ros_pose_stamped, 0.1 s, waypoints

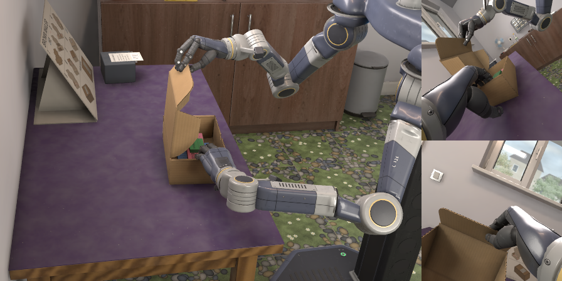R 574 -136 265, 74 30 -60, 63 -4 77, 0, tips 15 38 124, 20 51 126, 3 50 124, -12 49 122, -28 50 109. L 518 54 55, 6 -63 -77, -6 77 -63, 69, tips 15 -5 124, 21 -88 125, 4 -91 126, -13 -91 121, -27 -90 109. Base. Camera 859 1230 876, -23 -83 -51, -97 23 7
right_pose: {position: {x: 0.5745, y: -0.1365, z: 0.2654}, orientation: {x: 0.597, y: 0.665, z: 0.403, w: 0.197}}
right_gripper: {position: 0.0000}
right_thumb: {thumb_x: 0.0155, thumb_y: 0.0383, thumb_z: 0.1241}
right_index: {index_x: 0.0201, index_y: 0.0508, index_z: 0.1257}
right_middle: {middle_x: 0.0034, middle_y: 0.0502, middle_z: 0.1243}
right_ring: {ring_x: -0.0124, ring_y: 0.0486, ring_z: 0.1221}
right_little: {little_x: -0.0280, little_y: 0.0497, little_z: 0.1089}
left_pose: {position: {x: 0.5177, y: 0.0535, z: 0.0552}, orientation: {x: -0.038, y: 0.941, z: -0.336, w: 0.021}}
left_gripper: {position: 0.0691}
left_thumb: {thumb_x: 0.0151, thumb_y: -0.0055, thumb_z: 0.1242}
left_index: {index_x: 0.0210, index_y: -0.0885, index_z: 0.1252}
left_middle: {middle_x: 0.0040, middle_y: -0.0906, middle_z: 0.1256}
left_ring: {ring_x: -0.0128, ring_y: -0.0909, ring_z: 0.1209}
left_little: {little_x: -0.0274, little_y: -0.0903, little_z: 0.1088}
base: {forward: 0.0000, left: 0.0000, turn_left: 0.000}

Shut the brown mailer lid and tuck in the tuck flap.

right_pose: {position: {x: 0.5706, y: -0.1375, z: 0.2492}, orientation: {x: 0.548, y: 0.642, z: 0.461, w: 0.273}}
right_thumb: {thumb_x: 0.0190, thumb_y: 0.0684, thumb_z: 0.1097}
right_index: {index_x: 0.0193, index_y: 0.0322, index_z: 0.1179}
right_middle: {middle_x: 0.0044, middle_y: 0.0472, middle_z: 0.1233}
right_ring: {ring_x: -0.0122, ring_y: 0.0439, ring_z: 0.1195}
right_little: {little_x: -0.0276, little_y: 0.0483, little_z: 0.1084}
left_pose: {position: {x: 0.5179, y: 0.0551, z: 0.0472}, orientation: {x: -0.039, y: 0.945, z: -0.325, w: 0.013}}
left_gripper: {position: 0.0548}
left_thumb: {thumb_x: 0.0152, thumb_y: -0.0061, thumb_z: 0.1242}
left_index: {index_x: 0.0206, index_y: -0.0841, index_z: 0.1253}
left_middle: {middle_x: 0.0040, middle_y: -0.0774, middle_z: 0.1244}
left_ring: {ring_x: -0.0118, ring_y: -0.0801, ring_z: 0.1218}
left_little: {little_x: -0.0275, little_y: -0.0902, little_z: 0.1089}
base: {forward: 0.0001, left: -0.0002, turn_left: 0.000}
